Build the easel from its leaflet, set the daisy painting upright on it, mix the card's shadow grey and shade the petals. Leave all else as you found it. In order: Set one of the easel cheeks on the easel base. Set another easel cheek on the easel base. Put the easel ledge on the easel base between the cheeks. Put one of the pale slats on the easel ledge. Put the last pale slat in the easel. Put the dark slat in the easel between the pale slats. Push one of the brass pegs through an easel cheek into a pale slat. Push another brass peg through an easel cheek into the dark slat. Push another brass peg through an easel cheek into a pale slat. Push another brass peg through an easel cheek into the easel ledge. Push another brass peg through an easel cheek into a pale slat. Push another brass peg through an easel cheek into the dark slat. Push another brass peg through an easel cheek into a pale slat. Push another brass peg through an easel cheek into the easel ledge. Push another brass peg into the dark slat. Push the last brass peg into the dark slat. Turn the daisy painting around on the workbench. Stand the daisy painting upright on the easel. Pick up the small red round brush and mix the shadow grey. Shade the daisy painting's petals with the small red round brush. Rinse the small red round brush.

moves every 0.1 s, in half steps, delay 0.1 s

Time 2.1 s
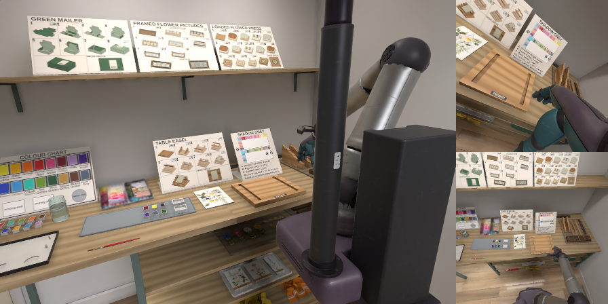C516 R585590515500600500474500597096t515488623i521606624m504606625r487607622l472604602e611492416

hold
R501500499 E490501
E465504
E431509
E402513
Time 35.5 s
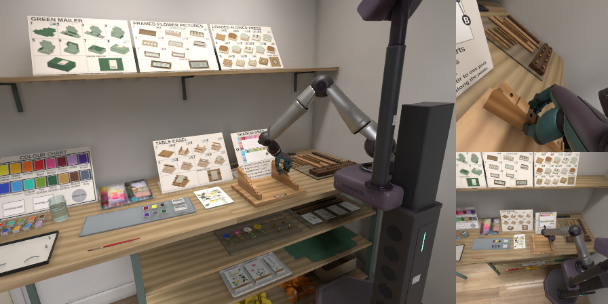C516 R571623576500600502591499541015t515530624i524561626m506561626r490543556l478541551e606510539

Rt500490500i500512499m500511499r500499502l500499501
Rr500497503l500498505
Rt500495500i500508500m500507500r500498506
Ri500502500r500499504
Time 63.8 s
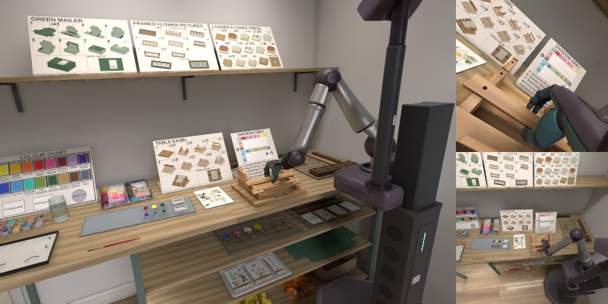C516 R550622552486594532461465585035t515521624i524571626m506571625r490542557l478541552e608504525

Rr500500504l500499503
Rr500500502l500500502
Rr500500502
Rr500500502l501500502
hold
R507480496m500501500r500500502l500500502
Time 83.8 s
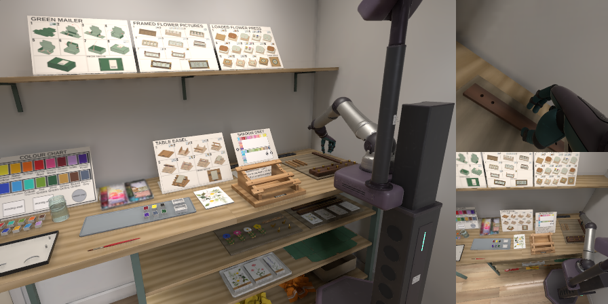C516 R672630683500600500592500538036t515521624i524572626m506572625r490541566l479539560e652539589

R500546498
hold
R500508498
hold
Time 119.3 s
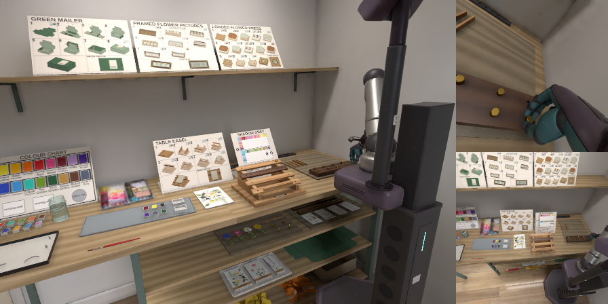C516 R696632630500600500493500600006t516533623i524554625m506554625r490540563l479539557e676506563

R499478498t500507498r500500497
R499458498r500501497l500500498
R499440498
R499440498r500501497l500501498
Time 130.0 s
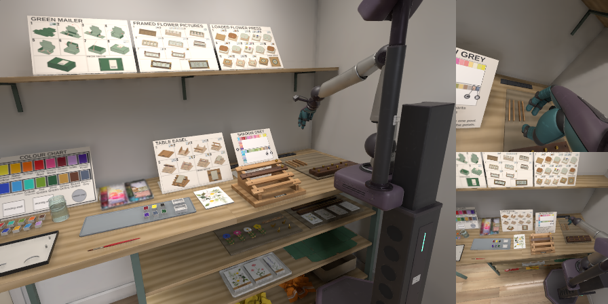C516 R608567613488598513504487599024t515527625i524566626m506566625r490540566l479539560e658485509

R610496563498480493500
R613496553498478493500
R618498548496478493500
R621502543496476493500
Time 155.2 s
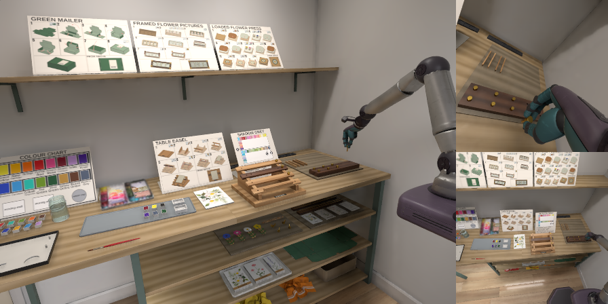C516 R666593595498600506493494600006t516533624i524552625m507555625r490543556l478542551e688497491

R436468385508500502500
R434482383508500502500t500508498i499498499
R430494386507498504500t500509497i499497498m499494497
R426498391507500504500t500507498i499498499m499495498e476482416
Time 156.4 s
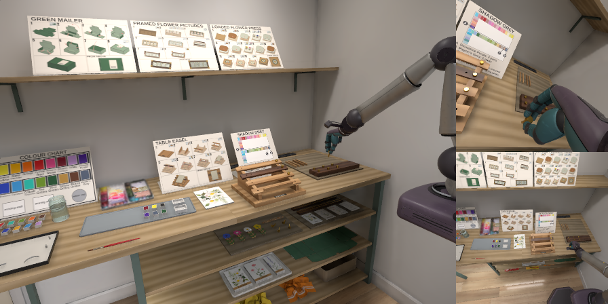C516 R623587550492598521493479598006t516532624i524552625m506554625r490543556l478542551e671488457

R385562484507500504500
R389572489507500504500
R395578492507498504500e383560516
R400580496505498503500
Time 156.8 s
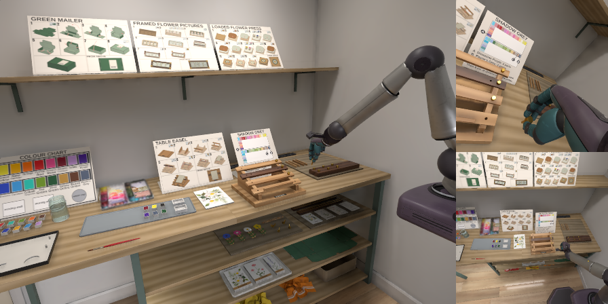C516 R599598546490596526494474596006t516532624i524552625m506554625r490543556l478542551e653494461

R421578503
R448574510503500503500t499508498m500495497
R477552511t499509498i499497499m499494497
R494526507t500510498
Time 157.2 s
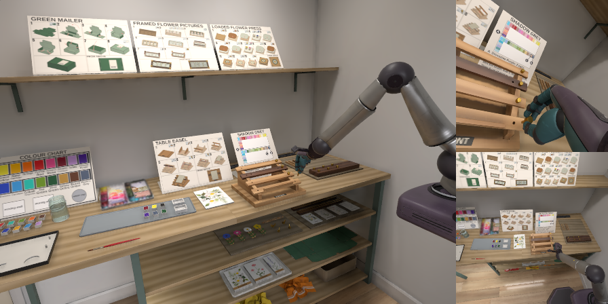C516 R584611547489595528494471596006t515532624i524552625m506554625r490543556l478542551e636504463

Rt500510497
hold
Rt500506498i500498499m500495498
hold
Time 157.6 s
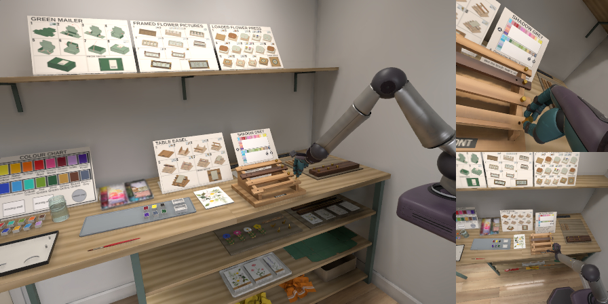C516 R583615548488595529494471595005t515533624i523552625m505554625r490543556l478542551e633507464

hold
hold
R504498499
hold
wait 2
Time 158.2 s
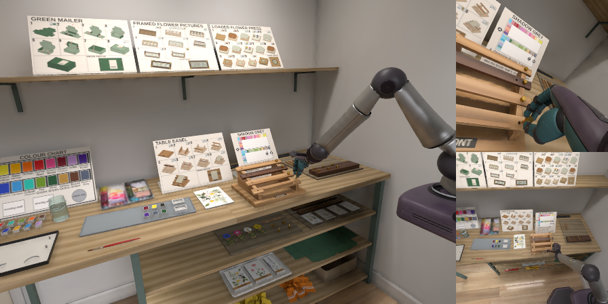C516 R583615548488595529494471595006t515533624i524552625m506555626r490543556l478542551e633507464

R501506502
R500514506
R498520508
R499520506
R501512504
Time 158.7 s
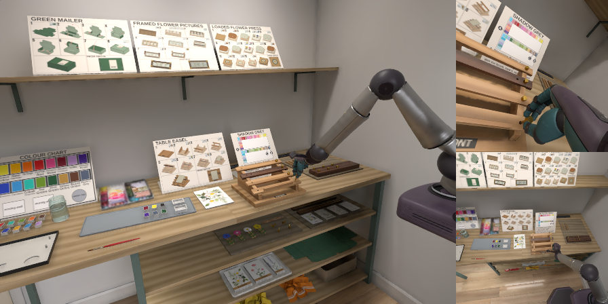C516 R583617548488595528494471595006t515533624i524552625m506555626r490543556l478542551e632509465

hold
R504500501
hold
hold
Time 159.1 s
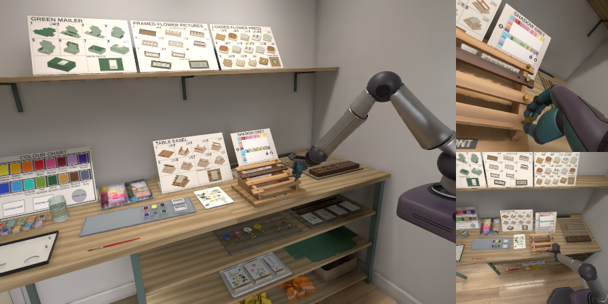C516 R583619549488595529494471595006t515533624i524552625m506555626r490543556l478542551e630510465

R503500497
R501502496
R500506498
R500510502
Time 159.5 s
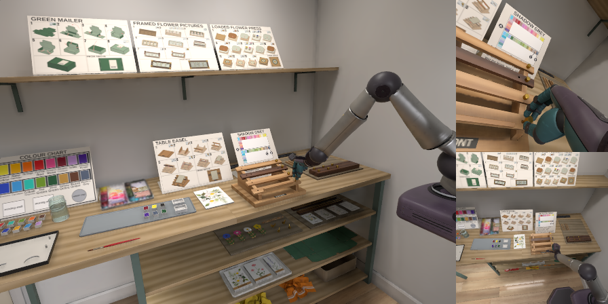C516 R583619549488595529494471595006t515533624i524552625m506555626r490543556l478542551e630510465

hold
R500504502
R500506502
R499512504
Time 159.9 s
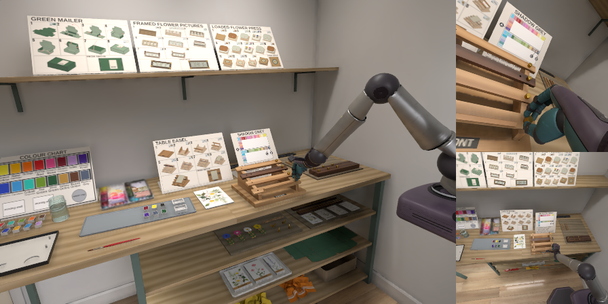C516 R582621549488595529494471595006t515533624i524552625m506555626r490543556l478542551e629511466

R501516504
R501516504
R501510502
hold
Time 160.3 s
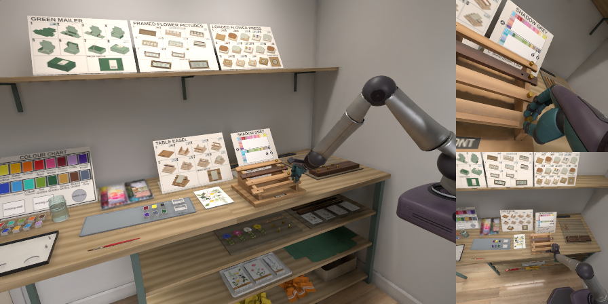C516 R582624550488595529494471595006t515533624i524552625m506555626r490543556l478542551e627513466

Rt499506498m500494497
Rt499507498
Rt499508498i499498499
Rt500507498m500495497
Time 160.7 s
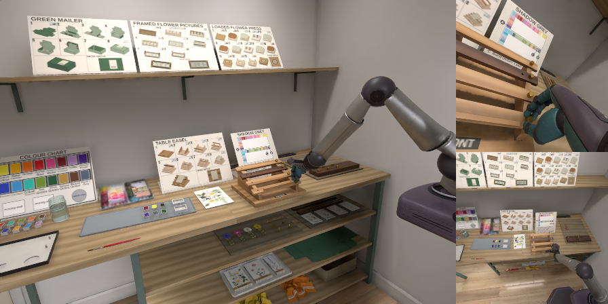C516 R582624550488595529494470595006t515532624i524552625m506554625r490543556l478542551e627514467

Rt500502500i500499500m500498500
Rt500499500i500501500m500501500
Rt500497500i500504500m500503500
Rt500495500i501506500m500506500
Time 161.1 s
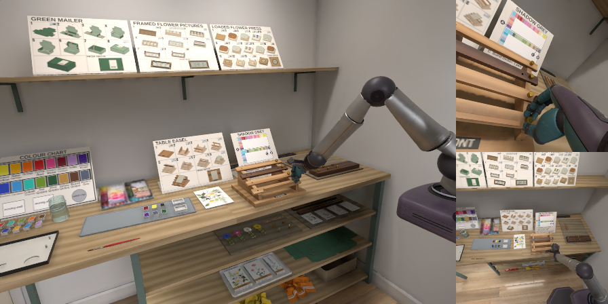C516 R582624550488595529494471595008t515531624i524552625m506555625r490543556l478542551e627514467

R502500500t500492500i500513500m500513500r500500503l500499504
Rt500495500i501516501m500514500r500499504l500499503
Rt500501500i501516501m500513500r500498507l501498506
Rt500503500i500506500l501499503
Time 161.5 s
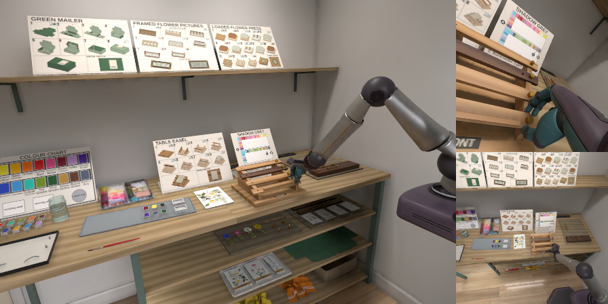C516 R582624550488595529494471595027t515524624i524566625m506566624r490542559l478541554e627514467

Ri499498500m501505501r500500503l500500503
Rm500497500r500500502l500500502
Rm500495500r500500502
Rm500495500r500499503
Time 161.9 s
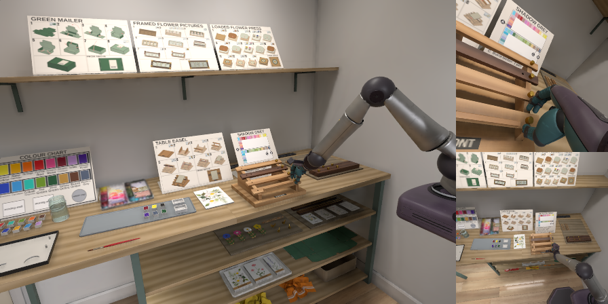C516 R582624550488595529494471595027t515527624i523567625m506570625r490541564l478540558e627514467

Rr500500502l501500501
R506492500r500500501
R520464503498500500500
R538432512496500499500l500499501
R559418535494500499500
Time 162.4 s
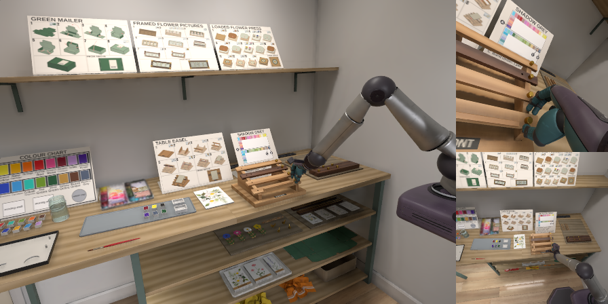C516 R582623551488595528494471595025t515527624i523567625m506567625r490541566l479540559e628513467

R576428560493500496500
R587446581491500496500
R591460591491500496500
R594472594490500498500
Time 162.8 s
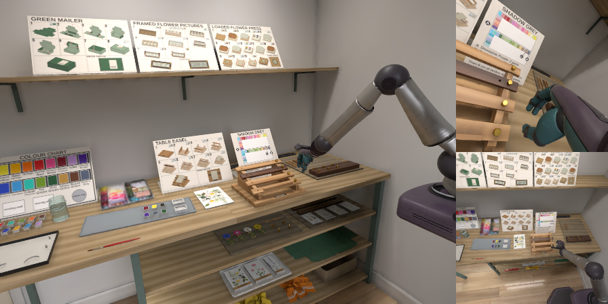C516 R594611559490596524493475597025t515527624i523567625m506567625r490541566l478539560e639504470

R596484594491500496500
R596490596491500496500
R596496596491500496500
R598496597491500496500
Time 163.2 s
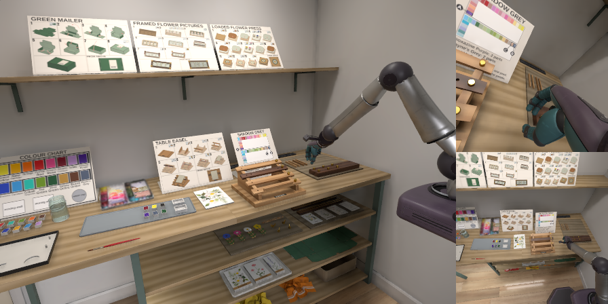C516 R610607575493598519493481598025t515527624i523567625m506567625r490541566l478539560e649502481

R598498597491500496500
R596498596489500495500
R596498596488500497500
R598502595488500497500
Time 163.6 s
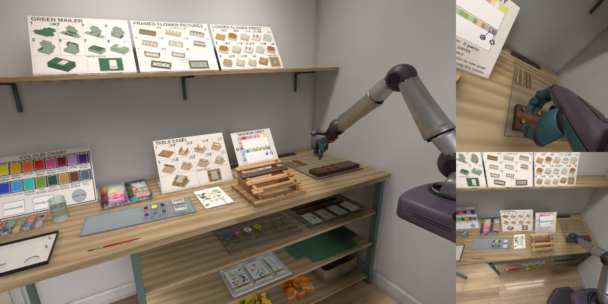C516 R626607592495599513493487599025t515527624i523567625m506567625r490541566l478539560e665505496

R598506595491500496500
R596516594491500496500e589562574
R592528593491500496500e581574574
R591542591491500496500e571584571
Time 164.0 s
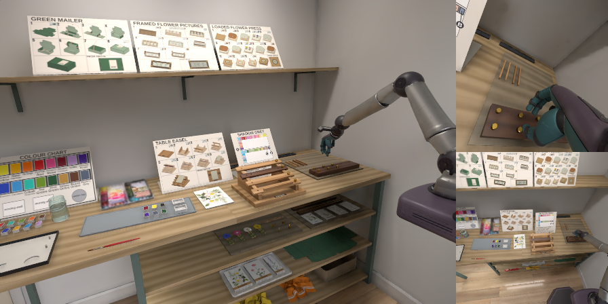C516 R642608608498600506493494600025t515527624i523567625m506567625r490541566l478539560e681512509

R584554583493500496500e556590565
R563570561
R540580537498500500500
R518560517
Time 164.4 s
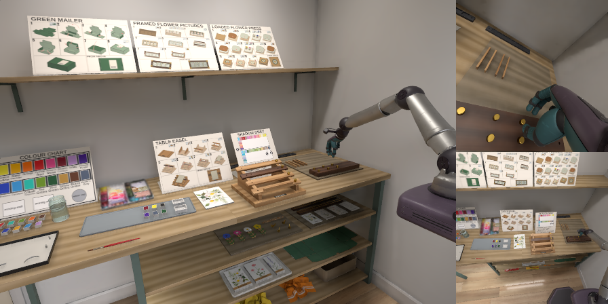C516 R657617623500600500493500600025t515527624i523567625m506567625r490541566l478539560e692527521

hold
hold
hold
hold
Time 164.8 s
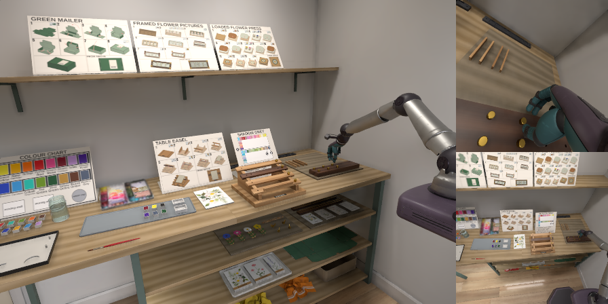C516 R659625625500600500493500600025t515527624i523567625m506567625r490541566l478539560e693533524

hold
R499500498
hold
hold
R499498498
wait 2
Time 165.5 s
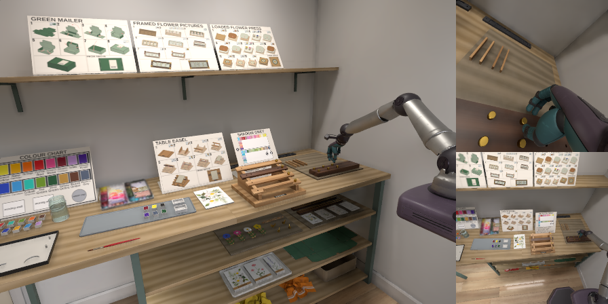C516 R659625625500600500493500600025t515527624i523567625m506567625r490541566l478539560e692533524

hold
R502510499
R503524497
R503534497
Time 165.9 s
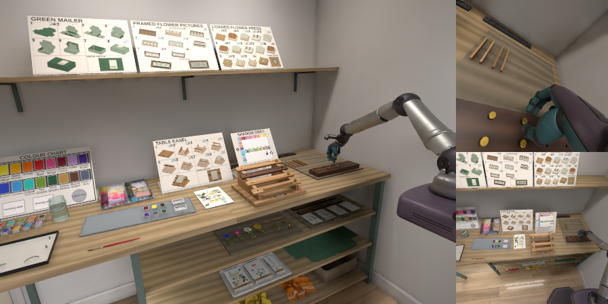C516 R659626625500600500493500600025t515527624i523567625m506567625r490541566l478539560e692533524

R502534499
R502524499
hold
R500500498500500500500
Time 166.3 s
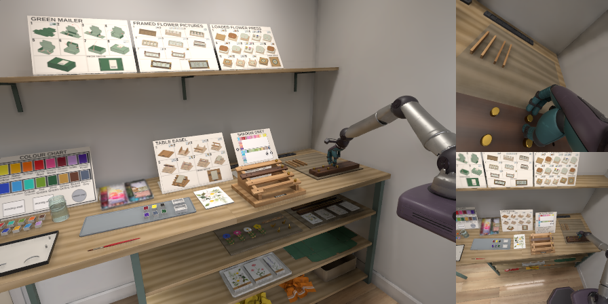C516 R659631625500600500493500600025t515527624i523567625m506567625r490541566l478539560e691535525

Rt500504500i500496500m500496500
R500500498
Rt500504500m500496500
Rt500504500i500496500m500496500
Rt500504500i500496500m500496500
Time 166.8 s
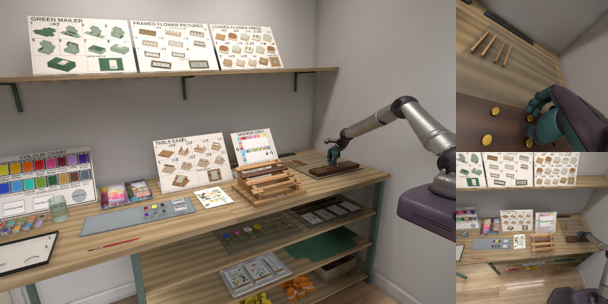C516 R659631625500600500493500600018t515530624i523563625m506563625r490541566l478539560e691536526

Rt500505500m500496500
Rt500505500i500496500m500496500
Rt500505500i500496500m500496500
Rt500506499i500496500m500495500
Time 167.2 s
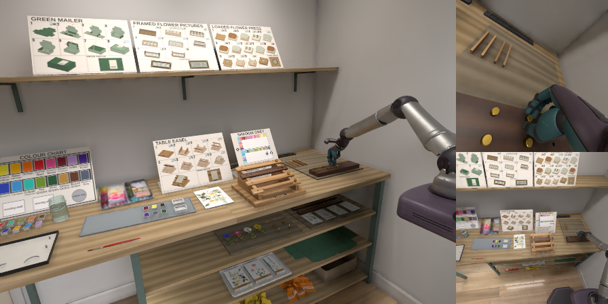C516 R659631625500600500493500600012t515532625i523559625m506559625r490541566l478539560e692536526

Rt500502499i500495500m500501500
Rt500504499i500499500m500499500
Rt501509498i499498499m500497498r500500499l500501499
Rt501513496i499497498m500494497r500500497l501500497
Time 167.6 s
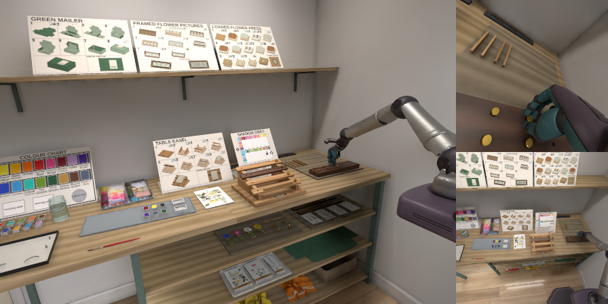C516 R659631625500600500493500600008t515533625i524555626m506558626r490541566l478539560e692536526

Rt502514496i499496498m499494497l501501497
R500498498t501513496i499495498r500500497
R500480498m499494497r500500497l501501497
R500458498
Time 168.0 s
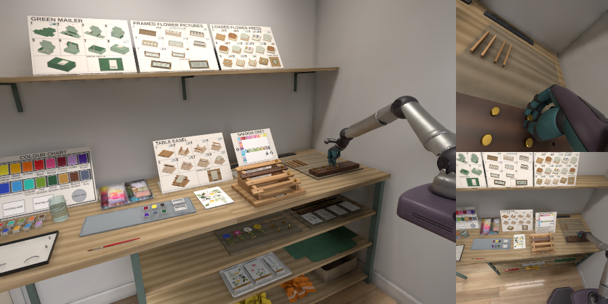C516 R659631625500600500493500600006t515536624i524556625m506557625r490541563l479540557e692536526

R500440498i499494498r500500497
R500438498r500500497l500500498
R500456498
Rm500494498r500501497l500500498
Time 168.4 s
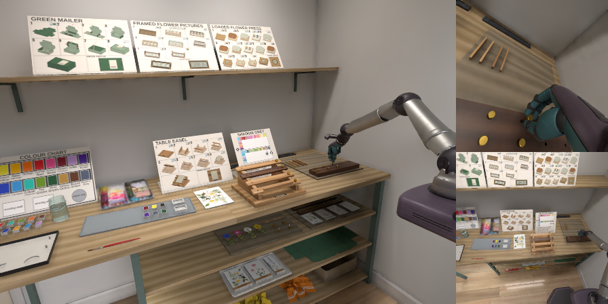C516 R659624625500600500493500600005t515536624i524556625m506557625r490541560l479540554e692532524

hold
hold
R473464485502496500500r499501499l500501499
R447430472504492499500
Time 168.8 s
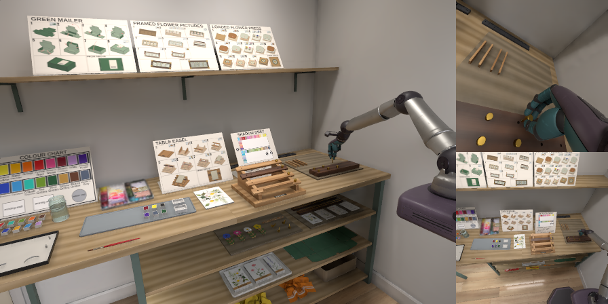C516 R659621625500600500493500600005t515536624i524556625m506557625r490541557l479540552e693530523

R425402463506490500500
R423398460505490497500r500501499l500501499e478446464
R423398462504490499500
R423400462504488499500
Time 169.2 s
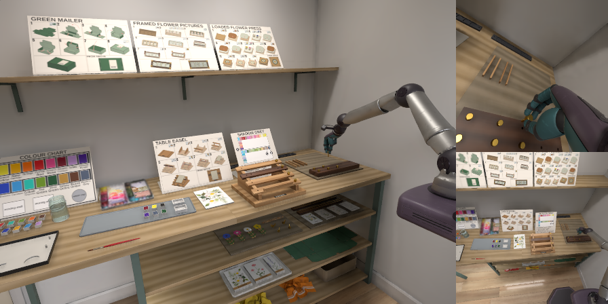C516 R649608620501600503488497599005t515536624i524556625m506557625r490542557l478541551e689522517

R418404459504488499500
R410412455506488500500
R401430451506486500500
R394448447508484500500
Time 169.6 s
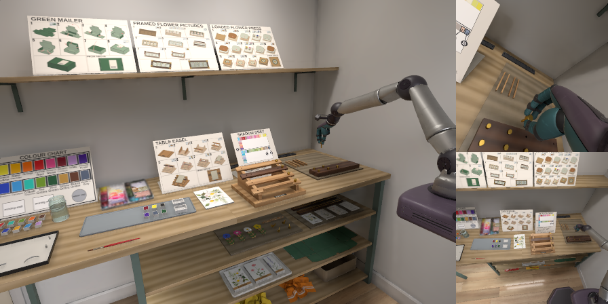C516 R635591614501600506481494598005t515536624i524556625m506557625r490543556l478542551e685514511

R388468445508484500500
R384484444508482500500e453490482
R383494442508482500500e452496486
R383498442508482500500t500511497e450500487
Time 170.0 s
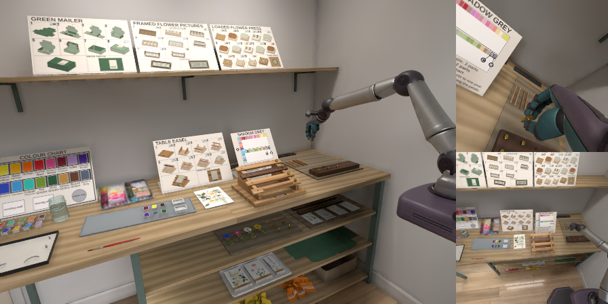C516 R615584605501599511472490595005t515536624i524556625m506557625r490543556l478542551e677510506

R383498442508484500500e446502486
R383498442508484500500
R383498442508482500500
R385498442510482502500
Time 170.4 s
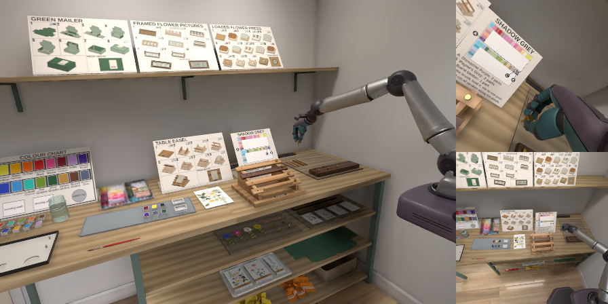C516 R595584596499599516462485591005t515536625i524556625m506557625r490543556l478542551e668510504

R385498442510482502500
R385498442510484502500
R383498442508484502500e440524491
R383498442508482502500e440528493
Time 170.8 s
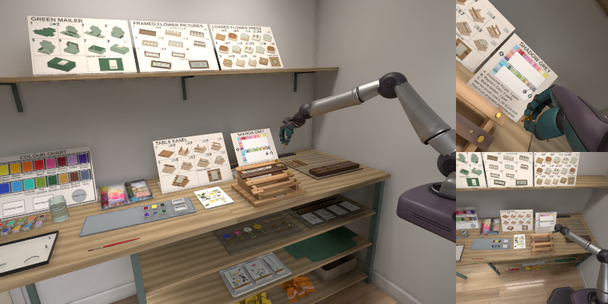C516 R574584586497598521453480586005t515536625i524556625m506557625r490543556l478542551e658511501

R385502442510482502500e440532493
R385504442510482502500
R385512442510484502500
R386518443508484502500
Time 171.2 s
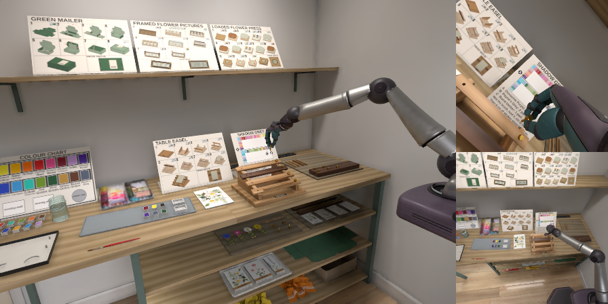C516 R553585577494597525444476579005t515536625i524556625m506557625r490543556l478542551e648516499

R388526445507484504500
R390530446509482504500
R390534446509482504500
R393538449509484504500
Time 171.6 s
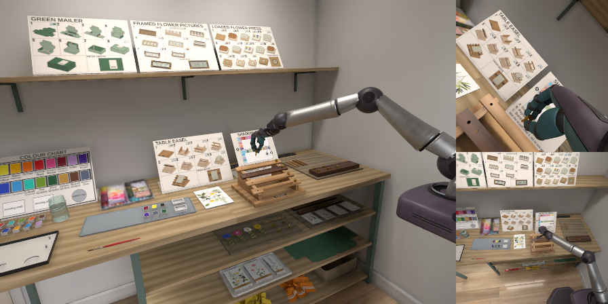C516 R533589567490595529437472573005t515536625i524556625m506557625r490543556l478542551e635525497

R418550467505488503500
R447556489
R479542503
R493522502501498502500
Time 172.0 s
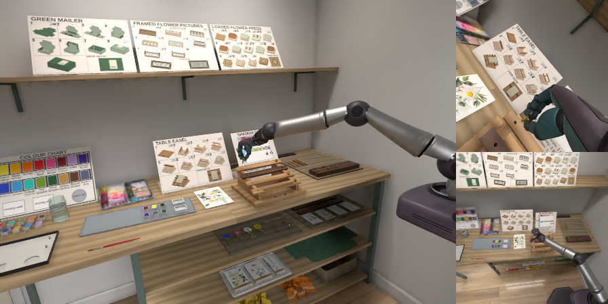C516 R517597561487594531432468566005t515536625i524556625m506557625r490543556l478542551e625537494

hold
Rt499511496m500493497
hold
hold
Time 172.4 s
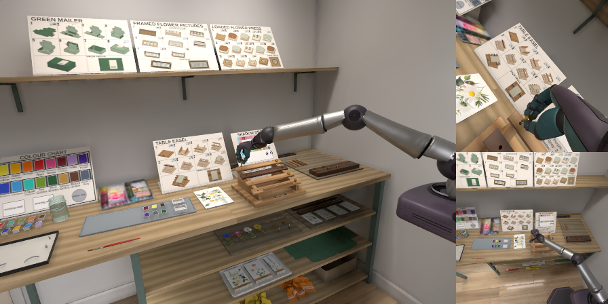C516 R516600562486594532432467566005t515536625i524556625m506557625r490543556l478542551e624539494

hold
R506496500t500510497i499496498m500494497
Rt499508498i499497499m500495498
hold
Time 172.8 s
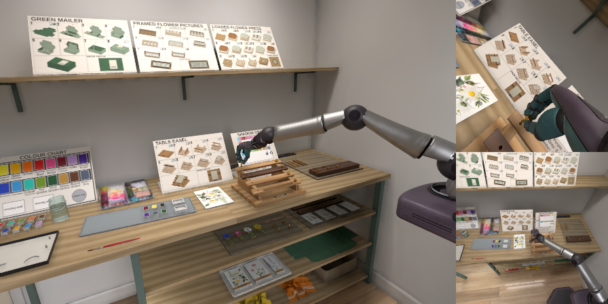C516 R516600562485594532432467566005t514536624i524555625m506557625r490543556l478542551e624539494

Rl500500501
hold
hold
R506506501
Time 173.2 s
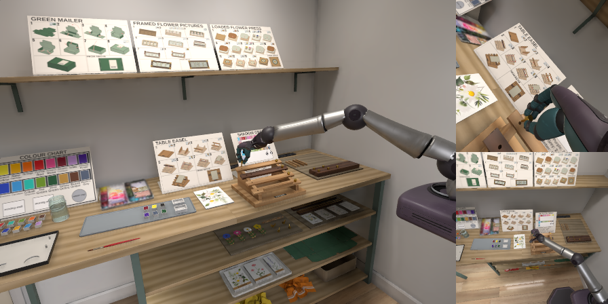C516 R516600562485594532432467566006t514535625i524555625m506557626r490543556l478542551e624539495

R505514505
R504520507
R502518507
hold
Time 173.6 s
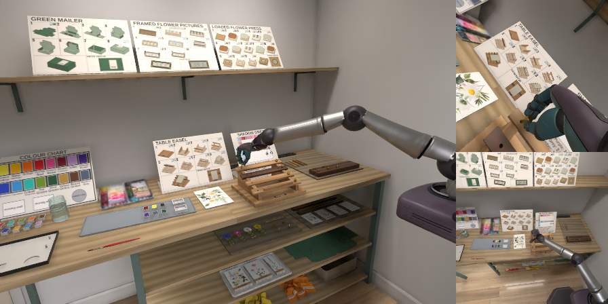C516 R516603563485594531432467566006t514535625i524555625m506557626r490543556l478542551e624540495

hold
Rt501508497
hold
hold
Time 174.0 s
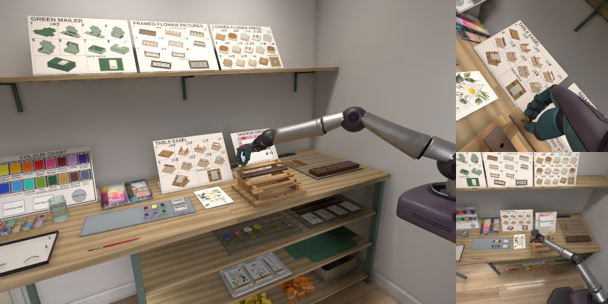C516 R516604563485594532432467566006t514535625i524555625m506557626r490543556l478542551e623541495

R502500499
R502502499
R500506500
R500510502
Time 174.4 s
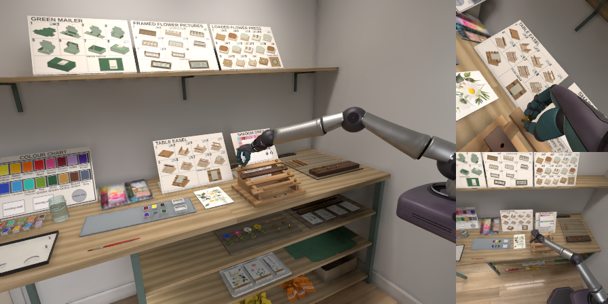C516 R516604563485594532432467566006t515535624i524556625m506557626r490543556l478542551e623541495

R501514504
R501516504
R500516506
R501516504e495524511
